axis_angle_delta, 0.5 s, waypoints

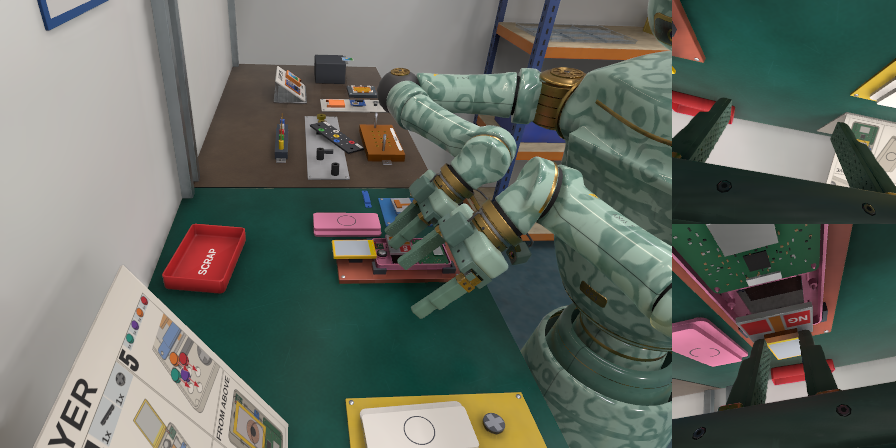R 509 -168 859, 61 -20 -76, 31 95 0, 28. L 574 -1 904, 67 -22 -71, 32 95 0, 92. Base. Camera 890 416 1338, -34 -76 -56, -92 39 4

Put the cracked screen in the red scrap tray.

right position: 16.4 -6.1 1.9; rotation: 0.01 -0.03 1.00 8.7; gripper: 1.9
left position: 0.0 0.0 0.0
base: 0.0 0.0 0.0
